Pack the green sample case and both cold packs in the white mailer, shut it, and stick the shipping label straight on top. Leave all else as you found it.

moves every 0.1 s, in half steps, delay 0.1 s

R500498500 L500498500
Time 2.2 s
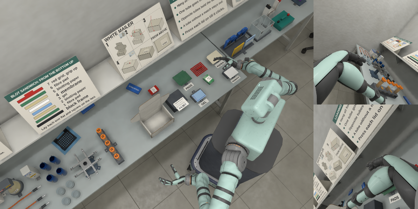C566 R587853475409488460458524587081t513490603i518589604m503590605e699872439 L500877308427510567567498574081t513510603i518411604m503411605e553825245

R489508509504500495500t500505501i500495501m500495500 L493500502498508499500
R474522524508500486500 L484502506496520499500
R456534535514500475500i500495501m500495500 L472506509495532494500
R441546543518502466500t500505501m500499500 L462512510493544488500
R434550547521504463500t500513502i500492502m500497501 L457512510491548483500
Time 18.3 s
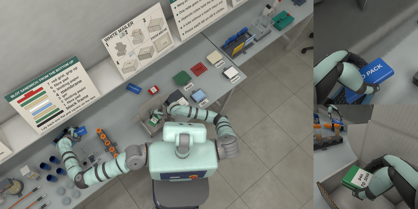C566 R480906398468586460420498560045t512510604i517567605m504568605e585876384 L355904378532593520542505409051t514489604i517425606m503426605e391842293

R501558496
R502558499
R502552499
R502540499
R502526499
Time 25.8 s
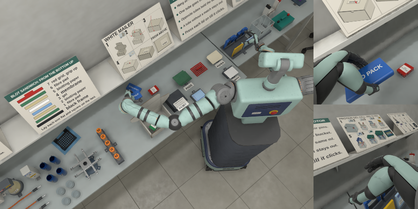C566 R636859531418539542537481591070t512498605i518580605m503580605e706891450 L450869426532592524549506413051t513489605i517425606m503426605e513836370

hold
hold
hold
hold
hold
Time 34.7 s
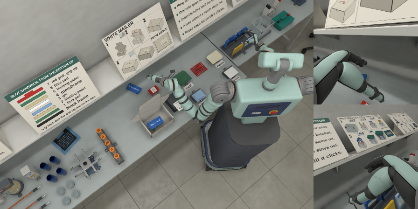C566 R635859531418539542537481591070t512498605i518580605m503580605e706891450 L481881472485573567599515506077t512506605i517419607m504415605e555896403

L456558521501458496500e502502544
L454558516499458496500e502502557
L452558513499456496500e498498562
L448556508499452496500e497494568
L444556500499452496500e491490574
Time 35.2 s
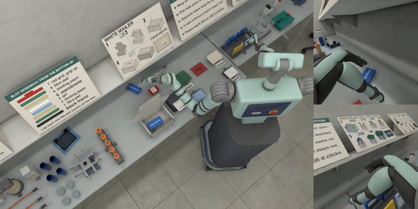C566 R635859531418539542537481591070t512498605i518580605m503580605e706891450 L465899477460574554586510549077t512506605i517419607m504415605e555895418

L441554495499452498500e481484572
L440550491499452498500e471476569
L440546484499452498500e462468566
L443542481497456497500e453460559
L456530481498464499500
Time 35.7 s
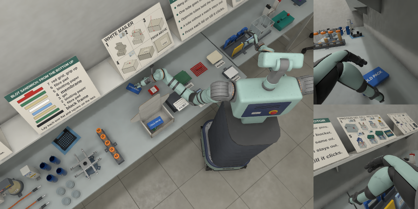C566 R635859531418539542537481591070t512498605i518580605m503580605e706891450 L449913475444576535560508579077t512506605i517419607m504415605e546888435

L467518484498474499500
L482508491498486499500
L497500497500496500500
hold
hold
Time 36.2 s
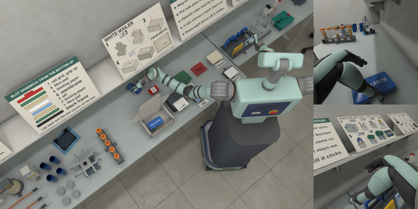C566 R635859531418539542537481591070t512498605i518580605m503580605e706891450 L443917472440576525547509588077t512506605i517419607m504415605e541883440

hold
hold
L498510499t500497500i501498499m500503500
L494526498
L494532500501500498500i500498499
L493534502
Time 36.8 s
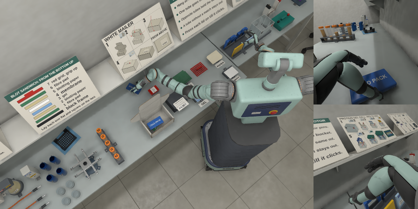C566 R635859531418539542537481591070t512498605i518580605m503580605e706891450 L441922472440576524547508588072t513503605i518420607m504418605e539882440

L493528502500500500500i500497498
L496518501i500496498
Lt500495501i500495499m500502500
L502498499t500499500i500494498m500501500
Lt499500500i500498499
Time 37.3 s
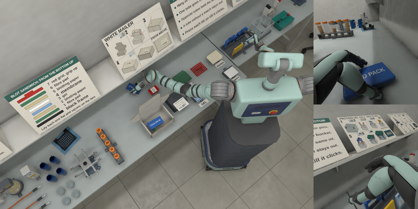C566 R635859531418539542537481591070t512498605i518580605m503580605e706891450 L440927473440576525547508588071t513502605i517418606m504419605e536879441

Lt499501500i500500499
Lt499498500i501499499m500502500
Lt499497499i501497498m500505500
Li500496498
Lt499496500i500492498m500505500
Lt499494500m500505500
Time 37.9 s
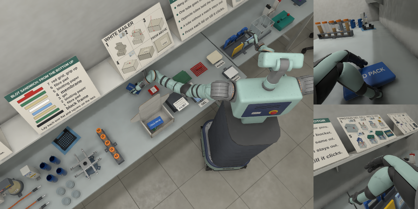C566 R635859531418539542537481591070t512498605i518580605m503580605e706891450 L440928473440576525547508588066t514500604i517421607m504423605e536879441

Lt499493500m500505500
Lm500505500
Lt499494500m499505500
Lt499499500m499505500
Lt500495500i500502501m499501500
Lt500488500i500507502m500503500
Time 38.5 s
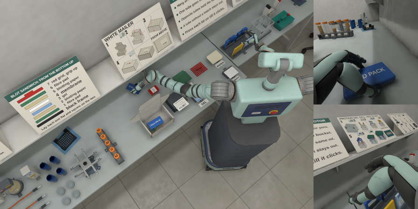C566 R635859531418539542537481591070t512498605i518580605m503580605e706891450 L440927473440576524547509588060t513494604i518414605m504428605e536879441

Lt501481498i500511502m500506499
Li500510502m500507499
Li500507501m500510499
Lt500485498i500505500m500513498
Lm500514498
Lt499485498
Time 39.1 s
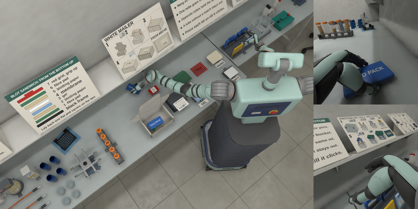C566 R635859531418539542537481591070t512498605i518580605m503580605e706891450 L440928473440576524547509588051t514489604i518424607m504426605e536879441

R504496499499502502500 L503494497
R517496507500510506500 L505482497
R531494513501520511500e493506490 L509466498
R546490522499530516500e497502495 L522454504500504500500
R553490526498536520500e496502499 L538450513498510499500
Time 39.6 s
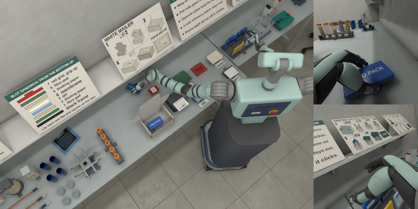C566 R641857535422532553551485584070t512498605i518580605m503580605e705892448 L442922473441577525548508587051t513489605i518425607m503426605e540883440

R547490524501534519500e496500501 L561454526498518499500
R536492519500526515500e494498505 L583464537496524499500
R520494510500514508500e497498503 L595466545497528497500
L600466548497532497500
R503496497 L602464549497534497500e563524483
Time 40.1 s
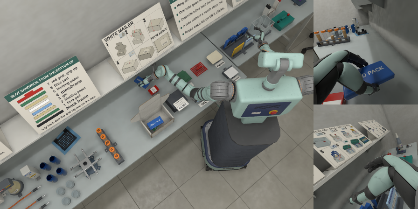C566 R649856540430524568568492573070t512498605i518580605m503580605e705891449 L462913483449579534565510575051t513489605i518425607m503426605e559892437

L600464548497534497500e557518483
L602464549497536497500e556514487
L603462547499538496500e553510489
L602460544499538496500e531510478
L601458546499540496500e500508465
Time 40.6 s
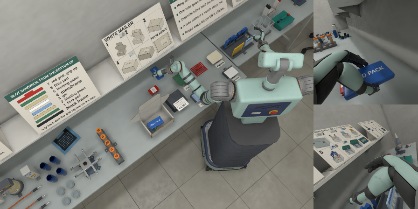C566 R650856540430524568568492573070t512498605i518580605m503580605e705892449 L491903496465581547587509549051t513489605i518425607m503426605e573896432

L602458544499542496500e478508460
L603458541499542496500e465504465
L601458538500542494500e455500474
L603456539502544494500e448494485
L604456537502544494500e451492496
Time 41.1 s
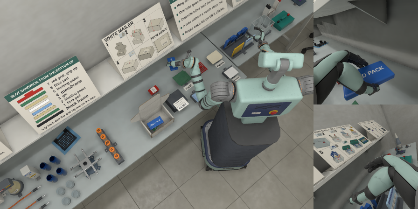C566 R650856539430524568568492573070t512498605i518580605m503580605e705891449 L520892508489582556599506512051t513489605i518425607m503426605e563896423

L605456533502544494500e462490510
L604454530502544494500e481492522
L606454529502544494500e502494530
L607452525504544495500e509494534
L606452523503544497500e498490537
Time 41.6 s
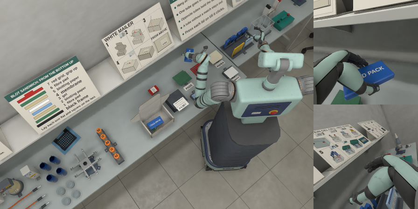C566 R650856540430524568568492573070t512498605i518580605m503580605e705891449 L550880516516581556596502471051t513489605i518425607m503426605e560894429

L606454523505544497500e500488542
L606452521505542497500e509488546
L609450520505542497500e503482553
L608452517505542497500e503478553
L608452515505540497500e513478554
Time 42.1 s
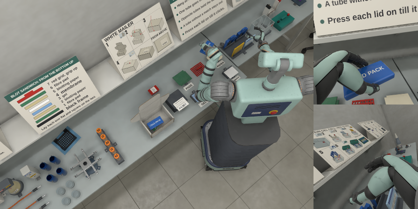C566 R650856540430524568568492573070t512498605i518580605m503580605e705891449 L584866522540578547574503433051t513489605i518425607m503426605e562890442

L609450513506540500500e503468561
L607448513506538502500e502464563
L601450511504536499500e515464561
L587458509504530499500e510466551
L567466505504524501500t499484498i499503501m501512499e496466543
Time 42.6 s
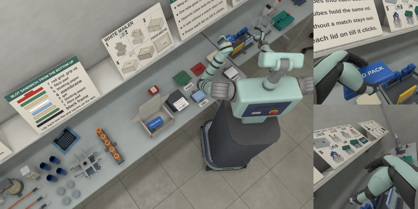C566 R650856540430524568568492573070t512498605i518580605m503580605e705891448 L613854524554577535547507412051t513489605i518425607m503426605e566881458

L535480502e490478526
L508492500501504498500
hold
hold
L501498498
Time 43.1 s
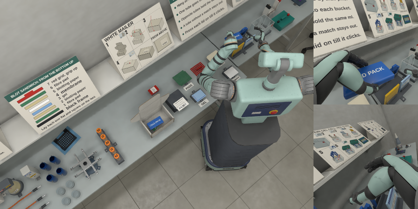C566 R650856540430524568568492573070t512498605i518580605m503580605e705891448 L617851525556576532541508409051t513489605i517424608m504426606e565878462

hold
hold
R499496498
hold
L499496498
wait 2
B499501501
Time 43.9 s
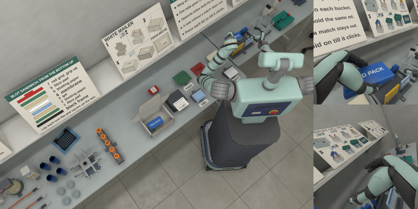C566 R650856540430524568568492573070t512498605i518580605m503580605e704891449 L617851525556576532542508409051t513489605i517424608m504426606e565879462

B495506505
B490512511
B484518517
B479524522
B474530526
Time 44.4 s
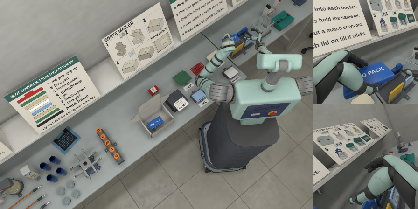C566 R639856535428524565565492576070t512498605i518580605m503580605e695892444 L607852519554576535545508411051t513489605i517424608m504426606e554879450

B470534531
B466538535
B462542539
B459545542
B456548544
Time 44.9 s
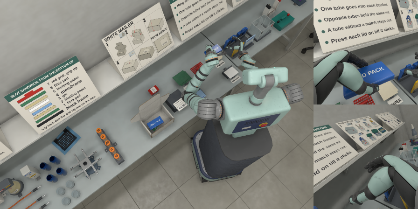C566 R602856513420524554554492584070t512498605i518580605m503580605e669892431 L573852493549576542557508418051t513489605i517424608m504426606e529879417

B455550545
B454551547
B454550547
B454550546
B455549545
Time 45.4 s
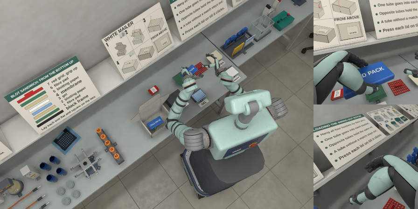C566 R553856472411524538537492593070t512498605i518580605m503580605e638891407 L529851447541576551572508431051t513489605i517424608m504426606e503879369

B457547543
B459544541
B462541538
B466538535
B471534531
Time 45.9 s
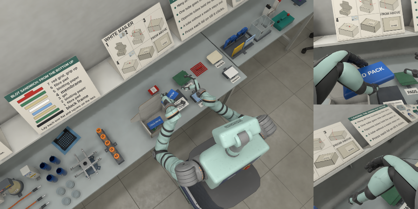C566 R525856437406524525523491597070t512498605i518580605m503580605e616891383 L504851408533576556581508442051t513489605i517424608m504426606e489878324

B475528526
B480522520
B485517515
B491511510
B496505505
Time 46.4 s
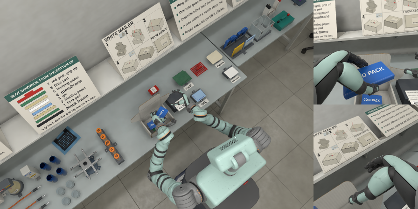C566 R510856414404524516515491599070t512498605i518580605m503580605e607891371 L491851384528576559586508449051t513489605i517424608m504426606e484878303

hold
hold
hold
hold
hold
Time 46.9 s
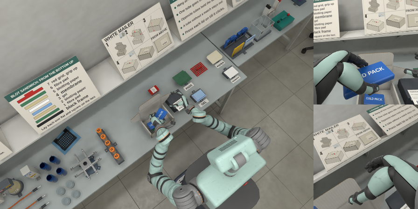C566 R510856415404524516514492599070t512498605i518580605m503580605e606891371 L491852384528576558586508449051t513489605i517424608m504426606e484879302

hold
hold
hold
L498516506
L494538513
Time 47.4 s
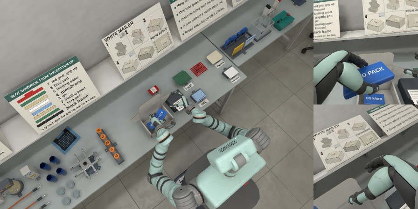C566 R510856415404524516514492599070t512498605i518580605m503580605e606891371 L491852384528576559586508449051t513489605i517424608m504426606e484879301

L490556520500502500500
L488572526
L488582528
L485586531502502501500e493508469
L484588533e491504474
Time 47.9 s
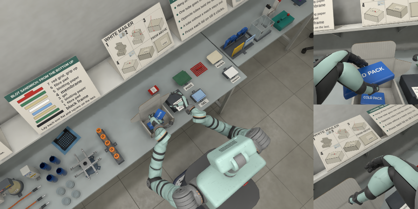C566 R510856414404524516514492599070t512498605i518580605m503580605e606891371 L488872391528576558585508448051t513489605i517424608m504426606e482882292

L485590531500502500500t501484497i500504500
L485590531500502500500
L485586531
L488572526501502502500
L492552519
